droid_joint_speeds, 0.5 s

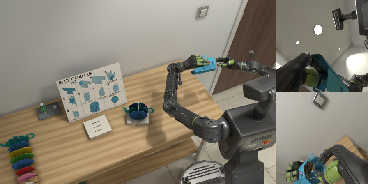R joints 65 57 -66 116 70 -20 112, 512 -62 340, 4 100 -2, 95 -5 -31, 25, tips 15 26 124, 24 67 125, 7 66 125, -10 40 66, -21 39 59. L joints 61 20 -51 56 -1 89 66, 498 28 380, -18 -98 7, 39 -14 -91, 0, tips 15 -42 124, 24 -51 126, 6 -51 125, -10 -43 56, -22 -42 51. Torso joints 420. Base. Camera -552 822 1643, 59 -20 -79, -28 -96 3

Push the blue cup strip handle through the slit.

[0.17, -0.09, -0.02, -0.14, 0.40, -0.51, 0.21, 0.75, 0.000, -0.002, 0.003, -0.002, 0.003, 0.002, 0.000, 0.004, 0.002, 0.000, 0.000, 0.002, 0.000, 0.000, 0.001, 0.00, 0.00, 0.00, 0.01, 0.00, 0.00, 0.00, 1.00, 0.000, 0.000, 0.000, 0.000, 0.000, 0.000, 0.000, 0.000, 0.000, 0.000, 0.000, 0.000, 0.000, 0.000, 0.000, 0.000, 0.000, 0.000, 0.000]
